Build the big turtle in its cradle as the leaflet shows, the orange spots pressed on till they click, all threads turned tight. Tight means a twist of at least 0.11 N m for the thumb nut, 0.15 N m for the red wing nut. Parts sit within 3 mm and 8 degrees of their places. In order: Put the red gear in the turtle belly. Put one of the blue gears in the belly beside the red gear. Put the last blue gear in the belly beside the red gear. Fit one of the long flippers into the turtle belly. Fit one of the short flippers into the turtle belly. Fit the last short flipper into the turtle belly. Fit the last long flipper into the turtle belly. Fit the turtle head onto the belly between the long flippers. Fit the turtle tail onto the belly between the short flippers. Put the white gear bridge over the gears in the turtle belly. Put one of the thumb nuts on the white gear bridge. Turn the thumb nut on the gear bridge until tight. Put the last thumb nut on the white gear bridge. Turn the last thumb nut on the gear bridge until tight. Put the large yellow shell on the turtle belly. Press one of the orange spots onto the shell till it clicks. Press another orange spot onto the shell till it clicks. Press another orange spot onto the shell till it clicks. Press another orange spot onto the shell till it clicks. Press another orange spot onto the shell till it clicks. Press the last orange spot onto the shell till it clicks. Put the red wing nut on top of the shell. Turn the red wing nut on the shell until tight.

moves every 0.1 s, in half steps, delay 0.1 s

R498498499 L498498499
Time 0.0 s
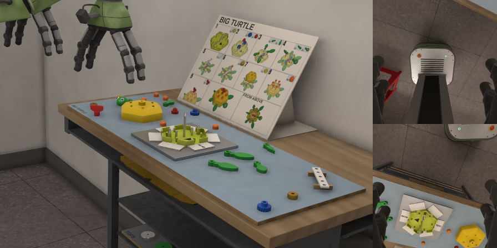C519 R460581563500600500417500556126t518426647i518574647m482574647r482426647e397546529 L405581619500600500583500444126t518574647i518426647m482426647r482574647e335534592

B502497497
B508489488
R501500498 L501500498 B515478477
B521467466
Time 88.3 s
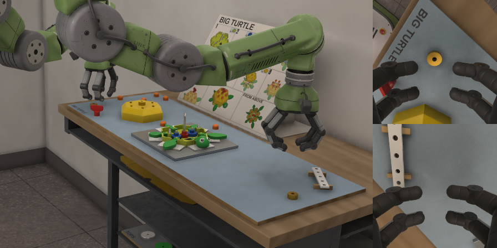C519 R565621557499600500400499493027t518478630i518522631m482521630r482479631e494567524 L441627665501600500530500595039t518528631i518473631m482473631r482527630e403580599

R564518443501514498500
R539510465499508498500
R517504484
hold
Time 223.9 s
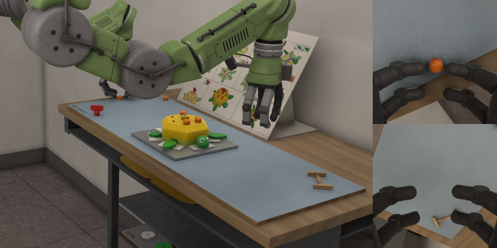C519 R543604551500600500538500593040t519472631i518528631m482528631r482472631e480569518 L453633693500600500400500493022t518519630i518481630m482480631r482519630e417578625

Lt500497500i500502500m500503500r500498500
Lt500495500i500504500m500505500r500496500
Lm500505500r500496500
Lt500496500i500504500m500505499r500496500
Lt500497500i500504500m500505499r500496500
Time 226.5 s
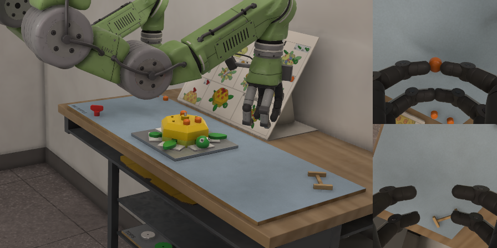C519 R543604551500600500538500593040t519472631i518528631m482528631r482472631e480569518 L479620658500600501407500536010t519513631i518487631m482494628r482507628e423579609

L569478401498536499500
L569476403498534499500
L569476403498534499500e539478473
L567478401498534499500
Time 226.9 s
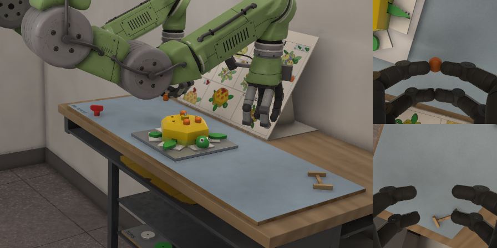C519 R543604551500600500538500593040t519472631i518528631m482528631r482472631e480569518 L494615636500600501420499559010t519513631i518487631m482494628r482507628e430577602

L567478402499534498500
L564486404499534498500
L558498412498530499500
L534518445500518500500
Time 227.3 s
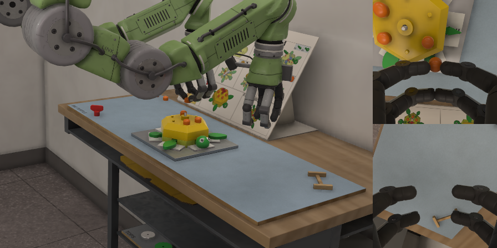C519 R543604551500600500538500593040t519472631i518528631m482528631r482472631e480569518 L511611612500600500440500580010t519513631i518487631m482494628r482507628e441572594

L511528482
L498520501499500498500
hold
L495500503
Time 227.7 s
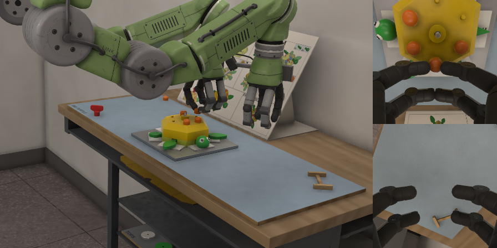C519 R544604551500600500538500593040t519472631i518528631m482528631r482472631e480569518 L514615608500600501444499583010t519513631i518487631m482494628r482507628e441573593

hold
hold
hold
Li501509495m500502499r500498499
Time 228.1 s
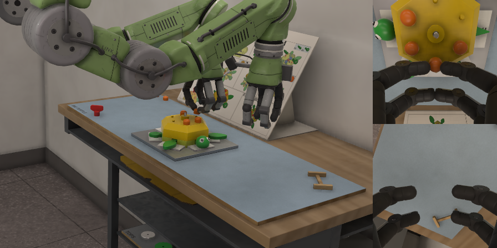C519 R543604551500600500538500593040t519472631i518528631m482528631r482472631e480569518 L514616608500600500444500583010t519513631i518487631m482494628r482507628e441573593

L496500501
hold
hold
hold
L496502499
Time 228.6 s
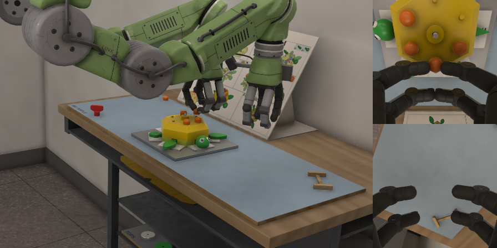C519 R543604551500600500538500593040t519472631i518528631m482528631r482472631e480569518 L514616608500600500444500583010t519513631i518487631m482494628r482507628e441574593

L496504499
L496506499
L498508501
L498510501i501509495
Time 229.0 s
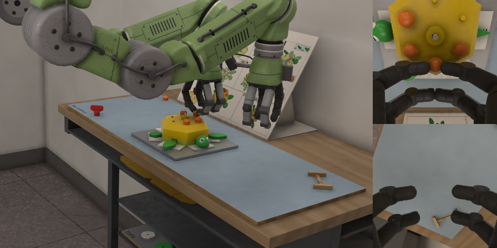C519 R544604551500600500538500593040t519472631i518528631m482528631r482472631e480569518 L514617608500600500444500583010t519513631i518487631m482494628r482507628e440574593

L498510499i501509495
L498510499i501509495
L496514499i501509495m500503498r500497498
L496518501t500493497i501511495m500505498r500495498
